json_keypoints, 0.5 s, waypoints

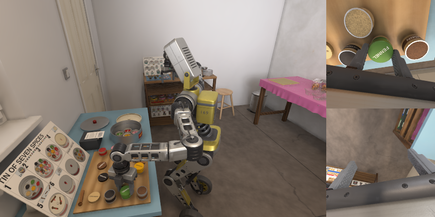R 329 -342 1076, 0 0 -100, 53 85 0, 110. L 176 607 853, 0 2 -100, -99 -11 0, 50. Base. Camera -203 1027 1508, 36 -83 -43, -92 -38 -4
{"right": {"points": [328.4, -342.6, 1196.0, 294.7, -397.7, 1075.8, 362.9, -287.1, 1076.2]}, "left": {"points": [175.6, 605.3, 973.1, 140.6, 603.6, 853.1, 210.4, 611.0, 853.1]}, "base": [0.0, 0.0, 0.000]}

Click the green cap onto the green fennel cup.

{"right": {"points": [329.5, -339.7, 1197.0, 295.7, -395.2, 1077.1, 363.9, -284.6, 1077.0]}, "left": {"points": [176.1, 606.8, 984.7, 148.5, 604.6, 864.8, 202.3, 610.3, 864.6]}}
